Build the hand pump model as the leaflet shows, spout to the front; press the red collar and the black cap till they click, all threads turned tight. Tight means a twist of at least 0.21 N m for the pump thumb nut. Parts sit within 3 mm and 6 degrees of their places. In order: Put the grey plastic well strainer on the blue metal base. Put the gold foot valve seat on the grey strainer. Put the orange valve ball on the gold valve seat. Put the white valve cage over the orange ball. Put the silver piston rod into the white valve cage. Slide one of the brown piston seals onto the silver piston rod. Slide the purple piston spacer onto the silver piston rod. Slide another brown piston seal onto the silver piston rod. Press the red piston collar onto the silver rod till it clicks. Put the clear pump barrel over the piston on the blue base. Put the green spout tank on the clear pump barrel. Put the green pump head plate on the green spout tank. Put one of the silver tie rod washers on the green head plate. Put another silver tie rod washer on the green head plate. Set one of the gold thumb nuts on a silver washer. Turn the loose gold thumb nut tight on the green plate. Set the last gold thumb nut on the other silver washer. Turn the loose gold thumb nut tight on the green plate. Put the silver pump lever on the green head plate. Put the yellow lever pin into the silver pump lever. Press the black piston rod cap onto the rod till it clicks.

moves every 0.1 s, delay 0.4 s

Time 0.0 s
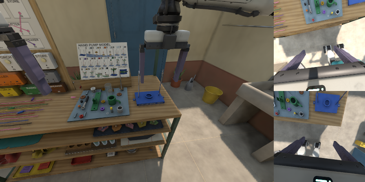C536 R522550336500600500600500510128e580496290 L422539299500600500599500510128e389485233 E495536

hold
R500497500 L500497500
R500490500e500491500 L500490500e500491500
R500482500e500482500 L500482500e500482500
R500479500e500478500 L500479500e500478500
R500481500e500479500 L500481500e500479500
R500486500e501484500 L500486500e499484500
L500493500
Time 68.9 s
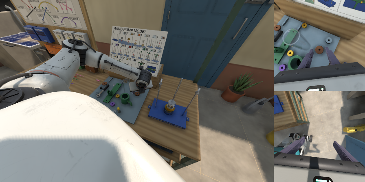C546 R616548211500600500572500430128e604515145 L501628373489586549597500522055e439542344 E545546

L500505503
L499511506
L498511506
L498508504
L499504502
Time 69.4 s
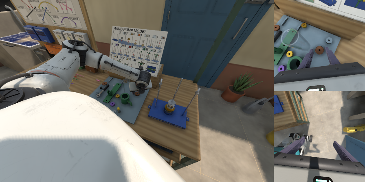C546 R616548211500600500572500430128e605515145 L501629374489587549598500522055e439542344 E545546

hold
hold
L500500500500500500460
L500500500500500500460
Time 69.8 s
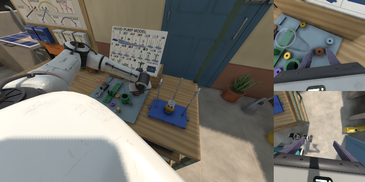C546 R616548211500600500572500430128e605515145 L500633376489587549598500522055e439544344 E545546

L500500500500500500460
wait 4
L500500500500500500460
L500498500500500500490
L501489500500500500490
L503477500500500500490
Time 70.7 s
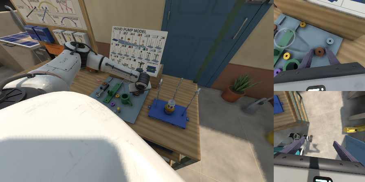C546 R616548211500600500572500430128e605515145 L500633376489587549598500522045e439544344 E545546

L509463498500502500500
L515454496500504501500
L520450495500507501500
Re500500500 L522450493500510500500e505481501
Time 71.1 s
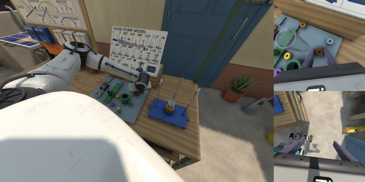C546 R616548211500600500572500430128e605515145 L500632376489587549598500522042e438543344 E545546

L525451490500511500500e509479501
L528454486500511500500
L530457481500511500500
L532459478500511500500
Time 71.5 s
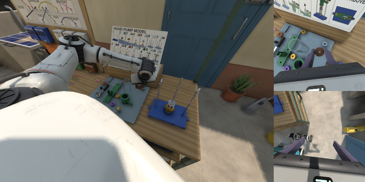C546 R616548211500600500572500430128e605515145 L506613375492587549599500516042e438538344 E545546

L531460476500512500500
L530460475500512500500
L529459475500511500500e522480498
L529459474500511500500e524477496
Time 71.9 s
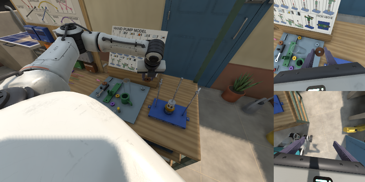C546 R616548211500600500572500430128e604515145 L518592369501587550600500499042e443529344 E545546

L529460473500511500500e524477494
L529463471500511500500
L530470467500509500500
L530481465500507500500
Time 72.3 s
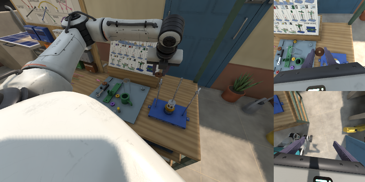C546 R616548211500600500572500430128e605515145 L531575358509586549598500482042e453522344 E545546

L522497472500504500500
L513510482
L505513492
L502508498
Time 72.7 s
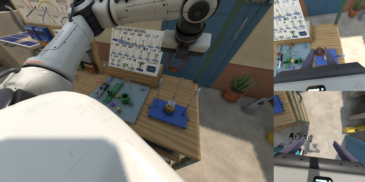C546 R616548211500600500572500430128e605515145 L544559345517587547594500466042e464513341 E545546

L500504500
hold
L500501501
hold
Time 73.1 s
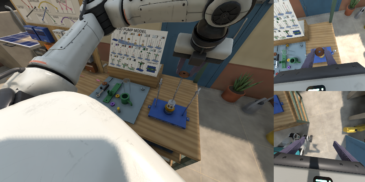C546 R616548211500600500572500430128e605515145 L551560336518586547593501463041e473512339 E545546

hold
hold
L499503500
L499505500
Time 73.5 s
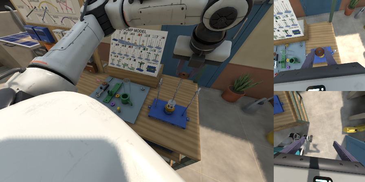C546 R616548211500600500572500430128e605515145 L551561337518586547593500463041e473513340 E545546

L499507500
L500508500e498500501
L500513500
L500518500
L500529500
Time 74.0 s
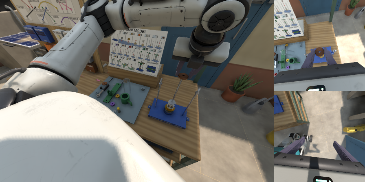C546 R616548211500600500572500430128e605515145 L551562337518587547593500463041e472514340 E545546

L500537500
L501540500
L500541500
L500541500e501518503
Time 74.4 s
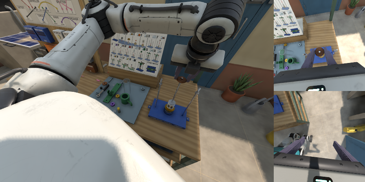C546 R616548211500600500572500430128e605515145 L551568337518586547593500463041e472516341 E545546

L500541500e501515502
L500539500
L500536500
L500526500
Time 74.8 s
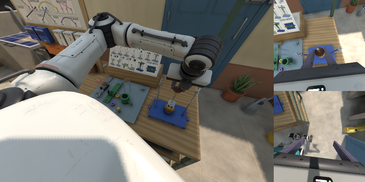C546 R616548211500600500572500430128e605515145 L551583337518586547593500463041e473524342 E545546

L500516500
L500507500
hold
L500501500499500500500
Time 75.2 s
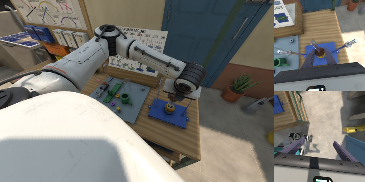C546 R616548211500600500572500430128e604515145 L551602337518586547593500463041e475531343 E545546

hold
hold
L500501500500500500512
hold
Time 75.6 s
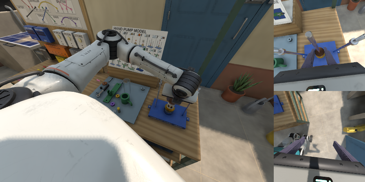C546 R616548211500600500572500430128e605515145 L551606337518586547593500463041e475534343 E545546

hold
hold
L500498499
L498491495
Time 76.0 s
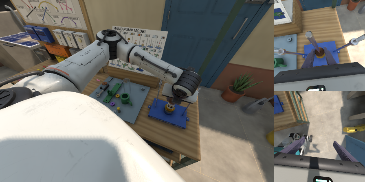C546 R616548211500600500572500430128e605515145 L551606337519587547593500463041e475534343 E545546

L496482491
L492471486
L488462482500501500500e496477499
L483456483500503500500
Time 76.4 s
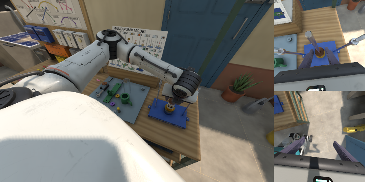C546 R616548211500600500572500430128e605515145 L551606336518587546593500463053e475534343 E545546

L479455488500505501500
L474458498500509501500
L470461508500512501500
L467468520500513500500
